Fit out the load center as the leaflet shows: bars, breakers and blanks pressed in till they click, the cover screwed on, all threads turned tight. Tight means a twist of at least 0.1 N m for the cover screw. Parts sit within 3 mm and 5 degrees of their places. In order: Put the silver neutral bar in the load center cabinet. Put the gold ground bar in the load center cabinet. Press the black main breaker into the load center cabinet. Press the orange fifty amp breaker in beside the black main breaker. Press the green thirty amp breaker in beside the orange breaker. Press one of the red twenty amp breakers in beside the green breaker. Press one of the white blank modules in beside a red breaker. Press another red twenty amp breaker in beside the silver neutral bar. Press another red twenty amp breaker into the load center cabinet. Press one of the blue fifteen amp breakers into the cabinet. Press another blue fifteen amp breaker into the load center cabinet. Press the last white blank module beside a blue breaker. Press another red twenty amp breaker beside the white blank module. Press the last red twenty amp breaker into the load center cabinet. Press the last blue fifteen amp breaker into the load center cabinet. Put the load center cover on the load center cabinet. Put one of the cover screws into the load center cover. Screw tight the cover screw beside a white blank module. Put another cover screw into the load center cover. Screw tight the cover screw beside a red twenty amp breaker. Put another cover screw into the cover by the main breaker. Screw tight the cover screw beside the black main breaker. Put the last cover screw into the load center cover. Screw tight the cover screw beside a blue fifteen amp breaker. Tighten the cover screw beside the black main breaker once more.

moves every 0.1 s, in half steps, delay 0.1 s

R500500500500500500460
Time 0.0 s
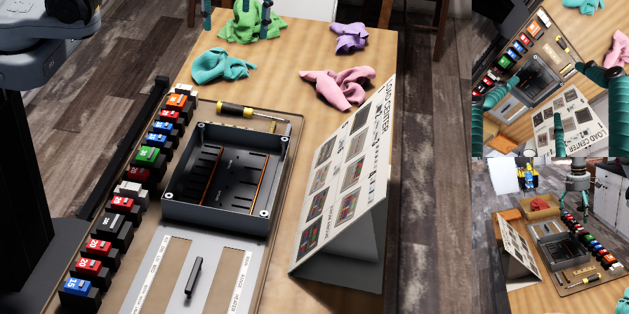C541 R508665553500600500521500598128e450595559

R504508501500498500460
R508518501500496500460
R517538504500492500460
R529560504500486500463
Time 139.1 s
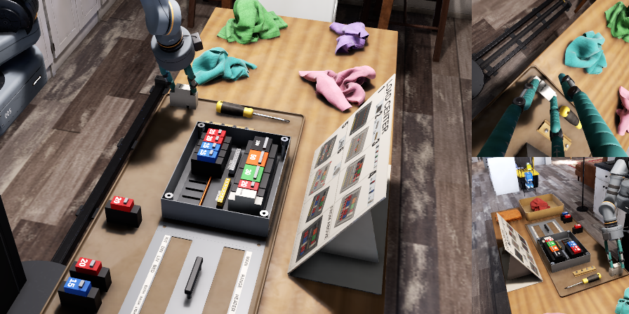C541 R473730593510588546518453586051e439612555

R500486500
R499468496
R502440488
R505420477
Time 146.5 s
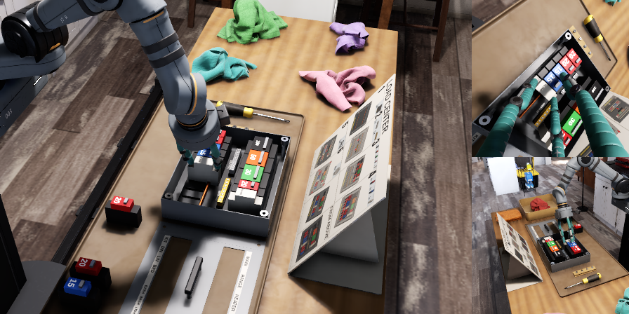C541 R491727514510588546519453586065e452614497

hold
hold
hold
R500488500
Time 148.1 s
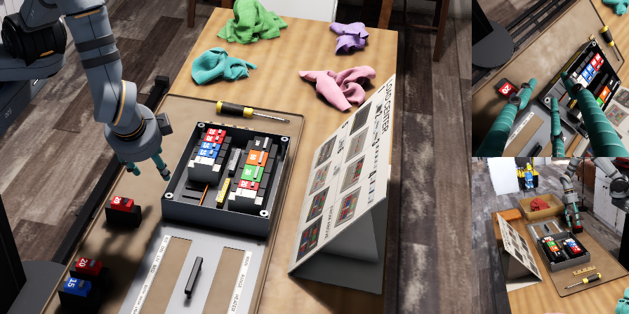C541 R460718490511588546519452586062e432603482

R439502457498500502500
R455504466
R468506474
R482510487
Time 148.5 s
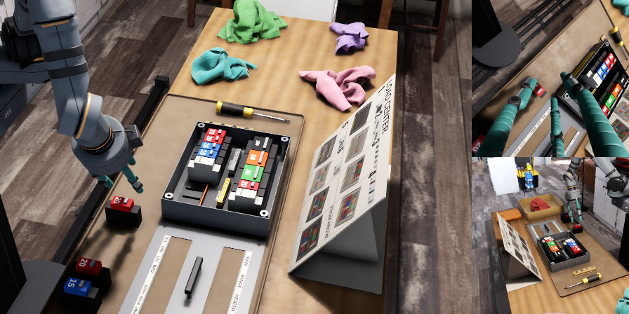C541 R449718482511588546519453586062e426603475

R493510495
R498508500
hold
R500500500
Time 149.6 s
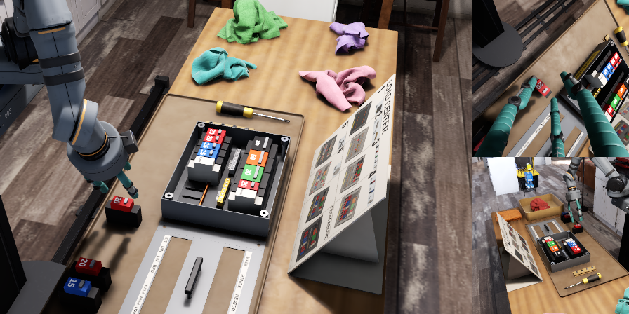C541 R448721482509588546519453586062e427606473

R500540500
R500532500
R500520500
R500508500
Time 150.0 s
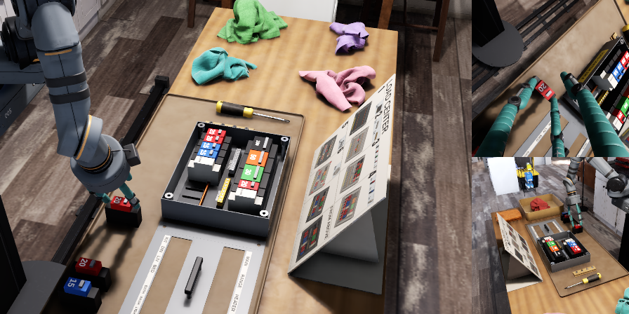C541 R448729482509588546518453586062e429611469

hold
hold
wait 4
R500502500500500500460
R500502500500500500460
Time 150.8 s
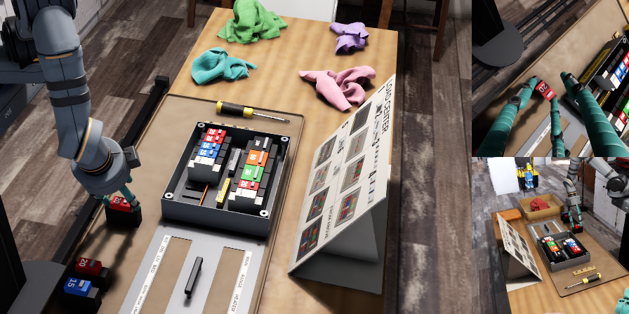C541 R448729482509588546518453586062e429611469

R500502500500500500460
R500500500500500500460
R500500500500500500460
R500500500500500500460
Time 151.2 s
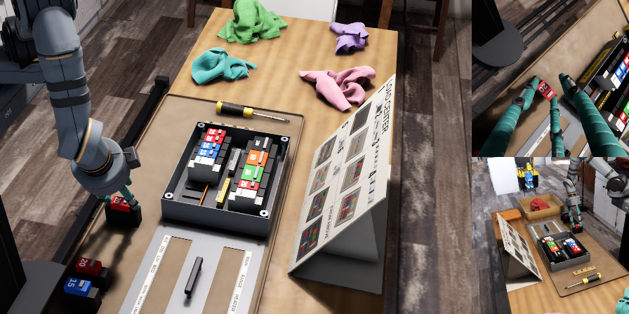C541 R448730482509588546518453586052e429611469

R500500500500500500460
R500498500
R502486500
R502466502
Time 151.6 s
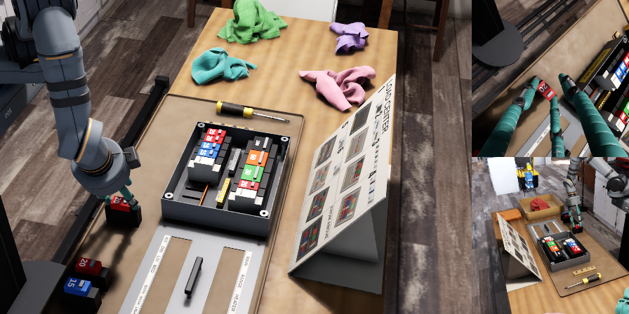C541 R448729482509588546518453586051e429610470

R509440505
R520420509
R541418520
R563428531
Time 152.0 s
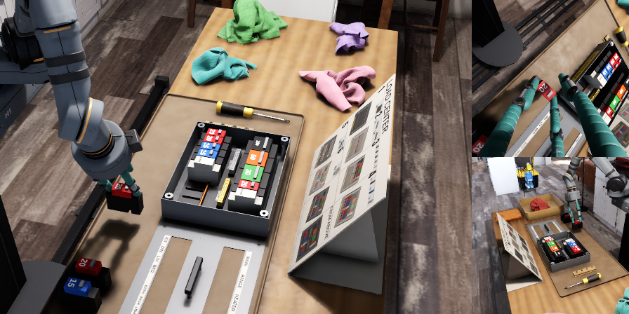C541 R451715483509589545519454587051e427600480

R583450540
R594472545
R598488546
R598498546
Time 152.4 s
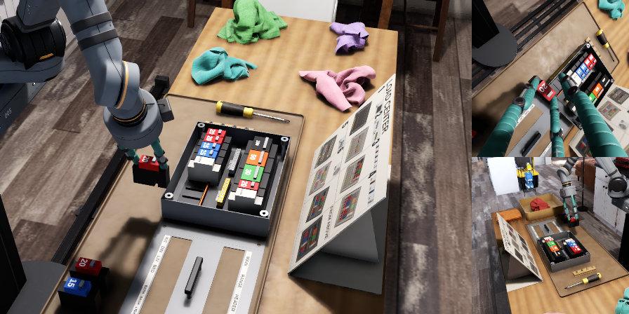C541 R469706492508589546518454587051e435600489

R588512546
R573526542
R550544535
R529556530
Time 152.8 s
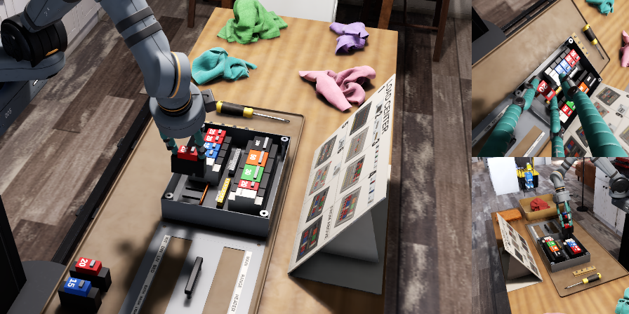C541 R486710501508588546518453586051e445606493

R514560524
R507552517500502498500
R501538510
R501522506
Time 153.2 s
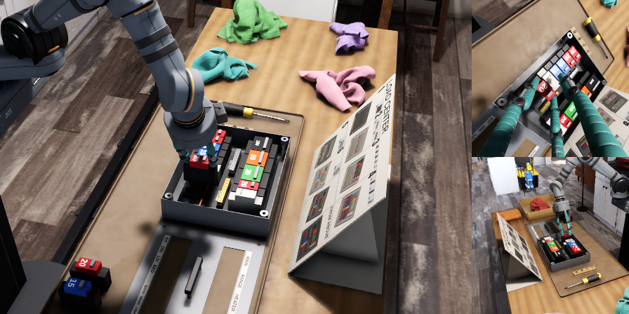C541 R489720506509588546518453586051e449611493

R500510502
hold
hold
hold
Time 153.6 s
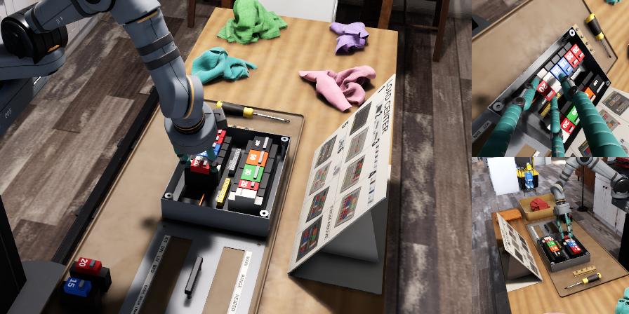C541 R489724507510588546519453586051e450613493

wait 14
R500500500
R500502500500498500500
R500504500
R500504500
R498504500
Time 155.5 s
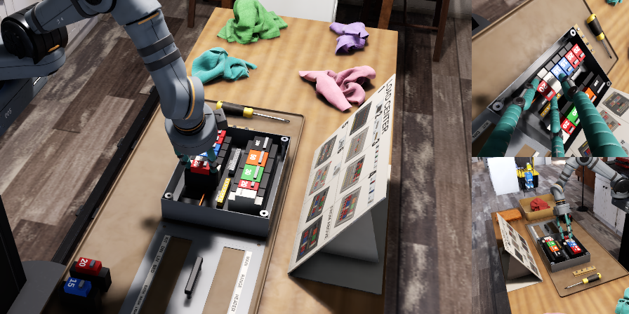C541 R489724507509588546518453586051e451613493

R498504500
R500504500
R500504500
hold
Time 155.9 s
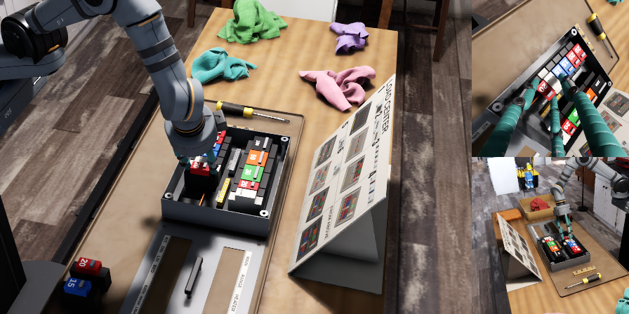C541 R489725507509588546518453586051e451614492

hold
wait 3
R500502500
R500508500
R500514500
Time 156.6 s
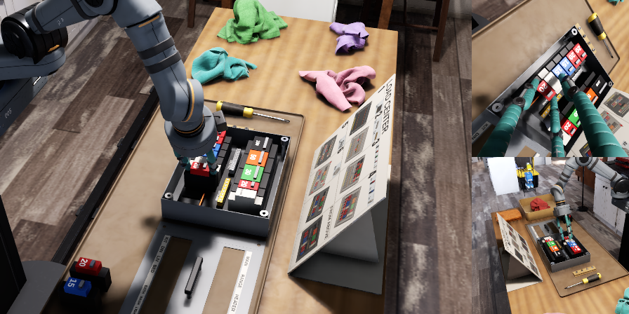C541 R489726507509588546518453586051e451615492

R500514500
R500518500500500500500
R500522500
hold
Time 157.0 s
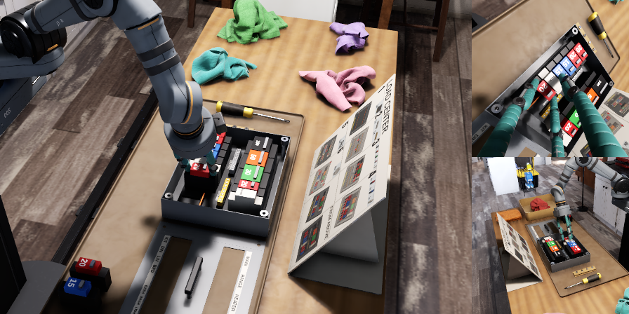C541 R489727507510588546518453586051e452615492

R500522500
hold
hold
hold
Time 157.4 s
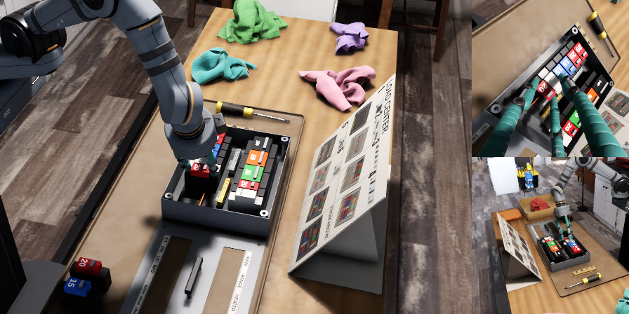C541 R489727507510588546518453586051e452616492

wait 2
R500510500
R498500500500498500514
R498498500
R498498500500500500500
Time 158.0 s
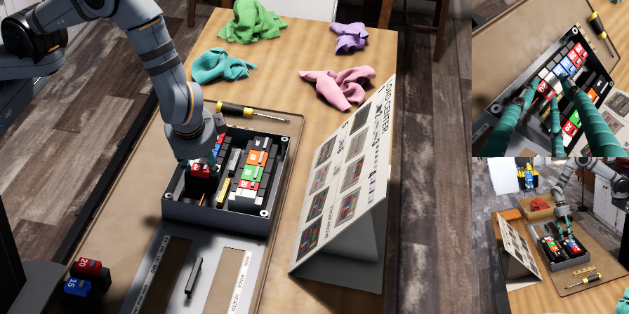C541 R489727507510588546518453586054e452615492

hold
hold
hold
hold
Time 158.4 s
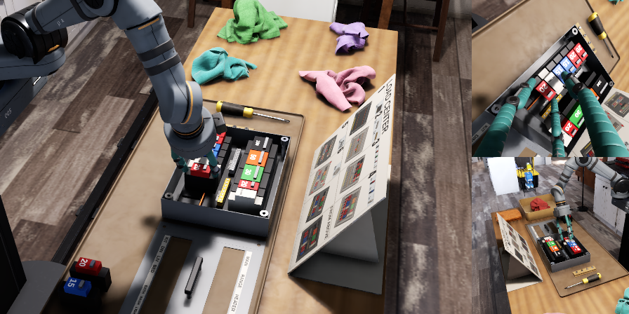C541 R489727507510588546518453586065e451615492

R500486500
R502470500
R500452500
R495446495500500500497
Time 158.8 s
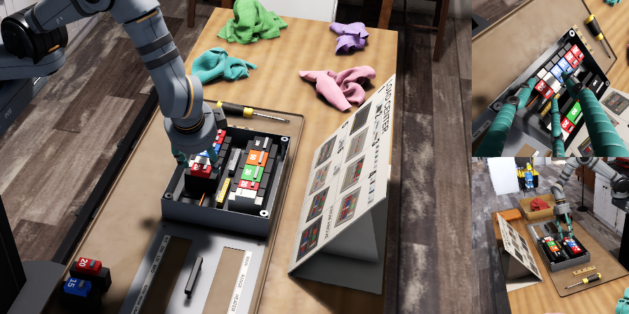C541 R489722507510588546518453586065e450613493

R480460477
R465478455
R451492430
R439500416
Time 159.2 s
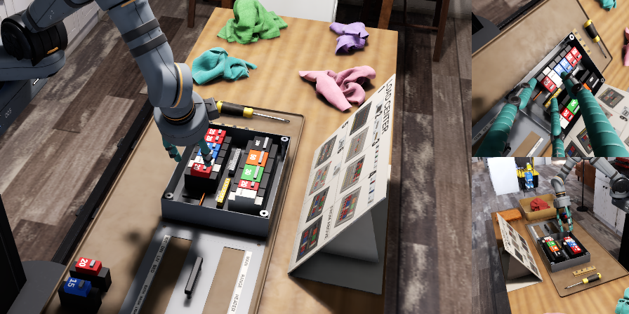C541 R483714498510588546518453586062e443606489

R432502411e465502443
R432500411
R432500411
R432502409
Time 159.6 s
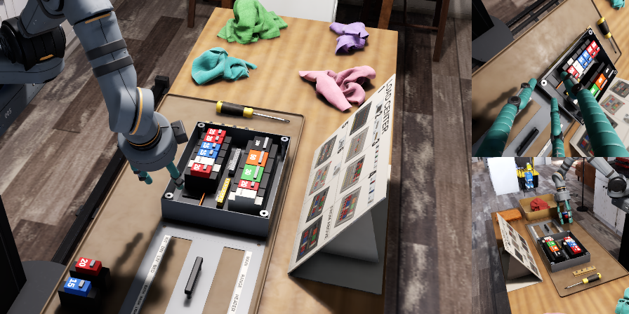C541 R468714478510588546518453586062e435607475

R432502409
R432502409
R434502411
R436502412
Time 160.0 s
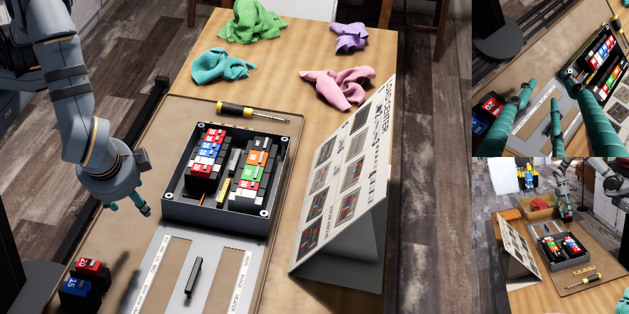C541 R455714461510588547518452586062e429608465

R439504416498502502500
R442508424
R455514440
R467520456
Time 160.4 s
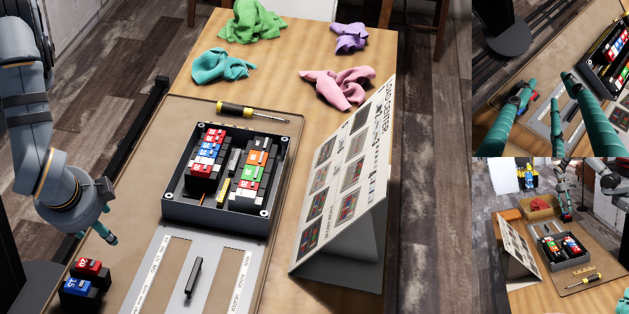C541 R442716443510588546519453586062e421611451

R480520473
R490516487
R497510496
hold
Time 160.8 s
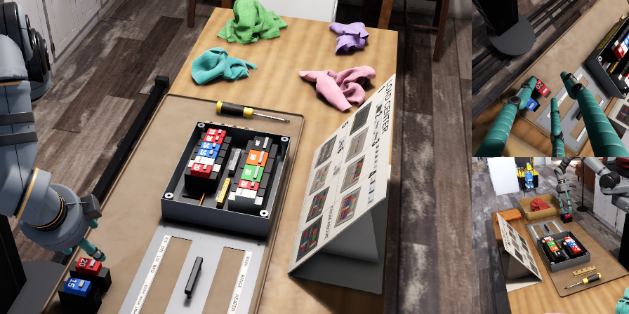C541 R439720438510588546519453586062e418614445

hold
hold
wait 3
R500512502
R500526502500498500500
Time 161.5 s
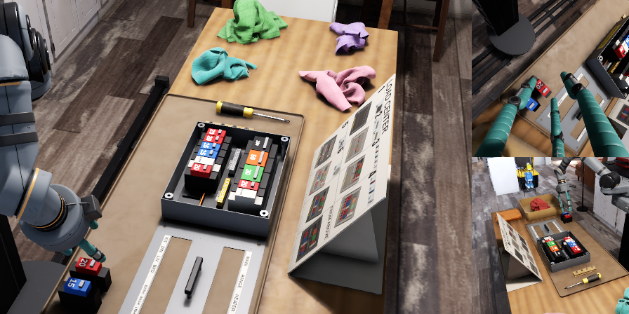C541 R439720438510588546519453586062e418614445

R500536502
R500540500
R500532500500500498500
R500520500
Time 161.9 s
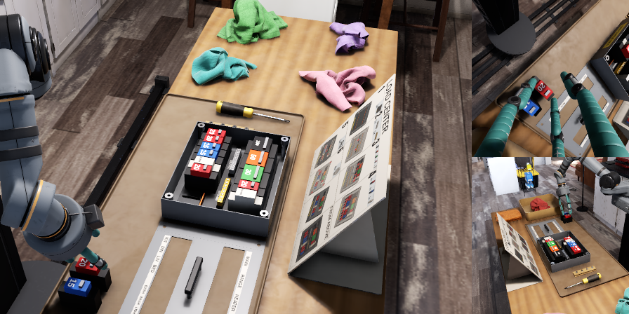C541 R439727438509588546518453586062e419619442

R500508500
hold
hold
hold
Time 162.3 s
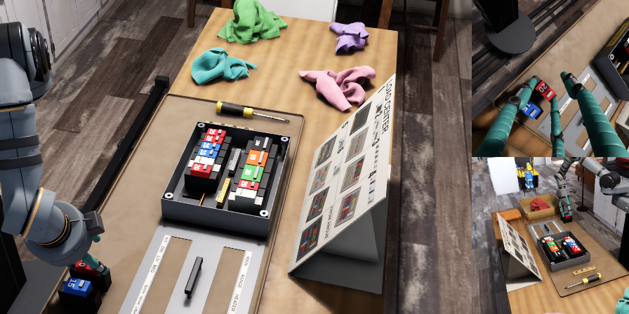C541 R439729438510588546518453586062e419620441

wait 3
R500502500500500500460
R500504500500500500460
R500502500500500500460
R500500500500500500460
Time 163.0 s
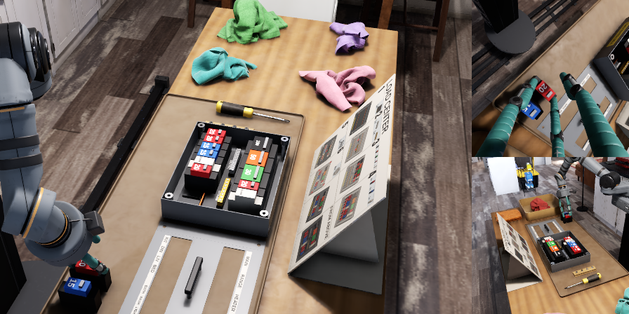C541 R439730438510588546518453586055e419621441

R500500500500500500460
R500500500500500500460
R500500500500500500460
R500496500
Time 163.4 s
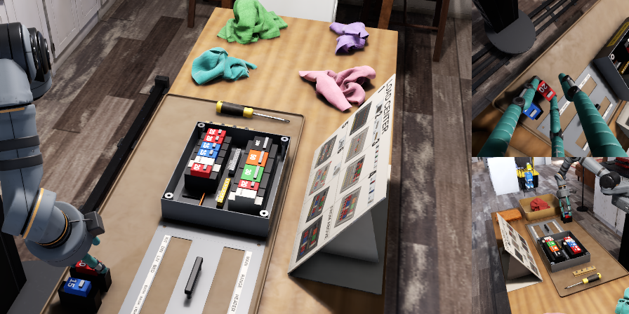C541 R439730438510588546518453586051e419621441

R500484500
R503466504
R512442514
R525428531
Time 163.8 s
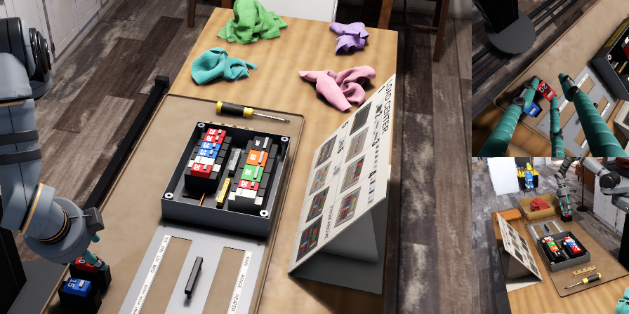C541 R439725439510588546518453586051e419615445

R542434552
R555450571
R567472581
R569488585
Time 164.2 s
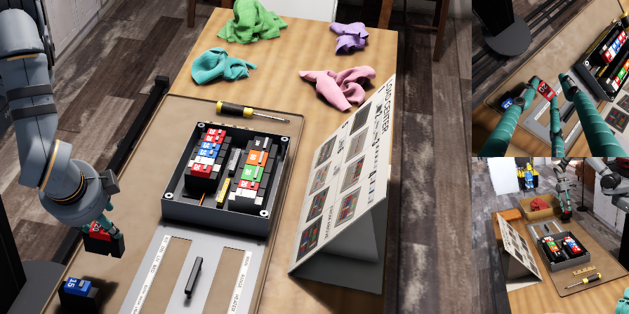C541 R447713449510589545518453587051e422608455

R569496585
R569498585e540498563
R569500585500502500500e540502563
R569500585
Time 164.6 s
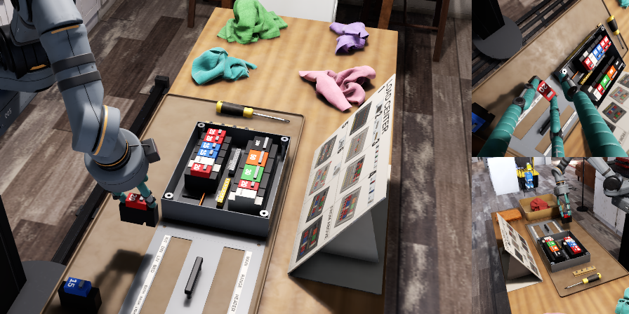C541 R462711467510588546518453586051e431606469

R571498584
R569498583
R566500579
R559504570
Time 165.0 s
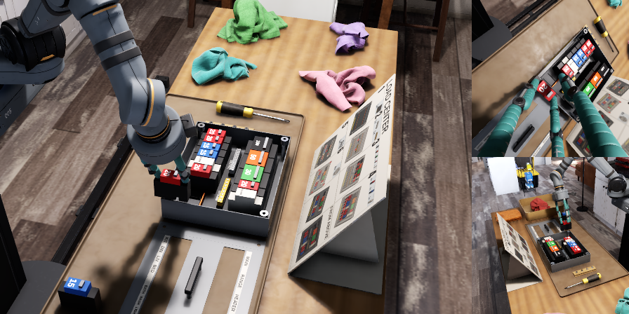C541 R479711488509588546519453586051e441606485

R544516554502500498500
R528530538
R513544520
R505548509
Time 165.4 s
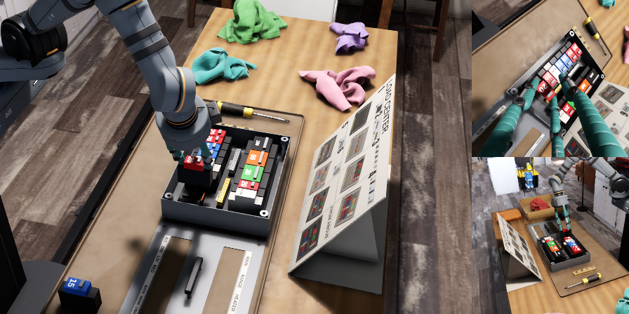C541 R487715499510588546519453586051e446609489

R500538502
R500522500
R498510500
hold
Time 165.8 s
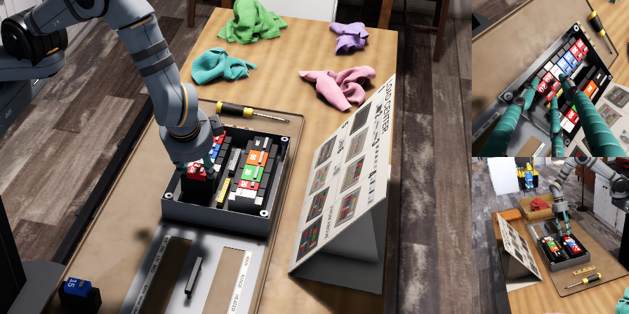C541 R488723500510588547519452586051e449613488

hold
R500498500
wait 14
R500502500
R502504500500498500500
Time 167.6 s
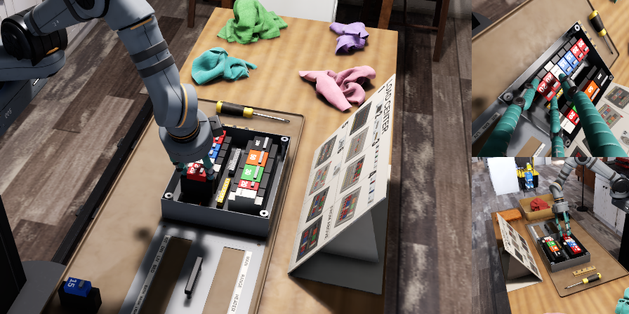C541 R488724500510588546519453586051e449614488

R502504502
R500506500
R500506500
R500504500
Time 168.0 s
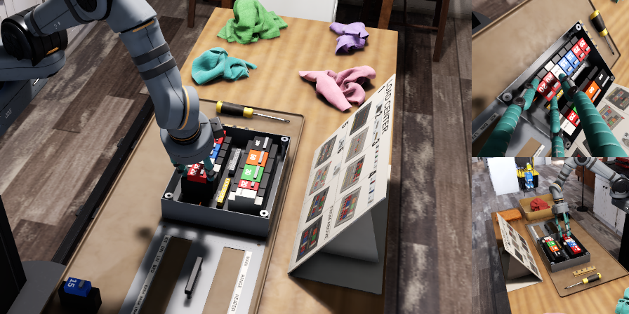C541 R488725500510588546518453586051e450614488

R500504500
R500504500
hold
R500500500
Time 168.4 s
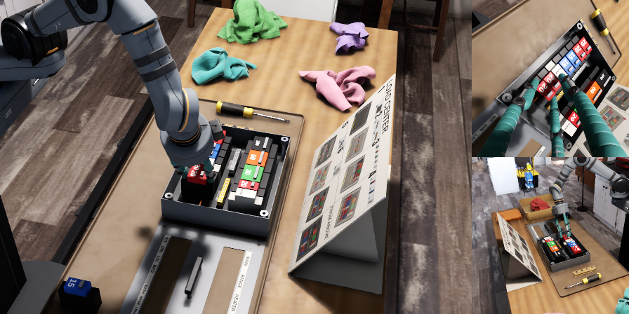C541 R488726500510588546518453586051e450615488

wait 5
R500506500
R500514500
R500516500
R500520500
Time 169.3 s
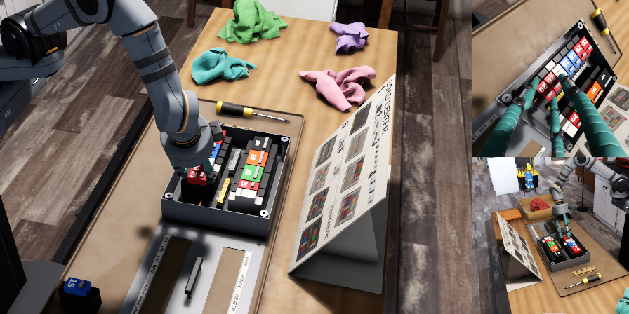C541 R488727500510588547518452586051e451616487

R500522500
R500524500
hold
hold
hold
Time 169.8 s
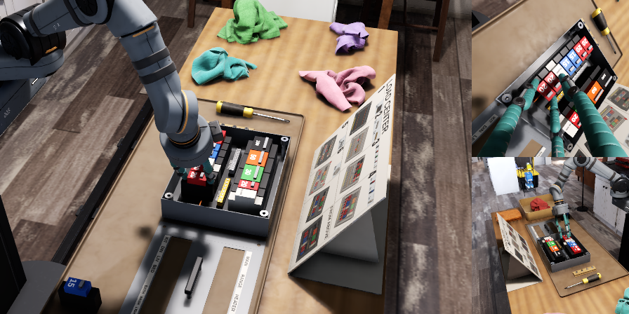C541 R488727500510588546518452586051e451616487

hold
R500512500
R500502500500500500514
R500500500
hold
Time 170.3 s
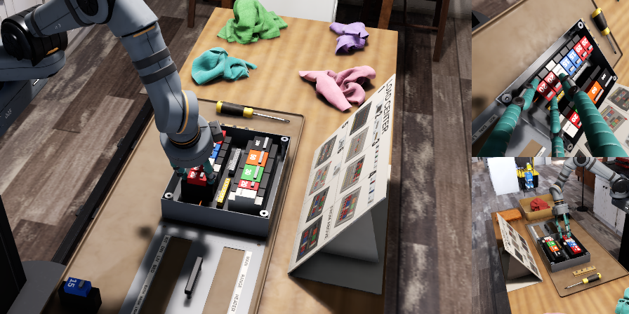C541 R488727500510588546518452586055e450616487

hold
hold
hold
R500488500
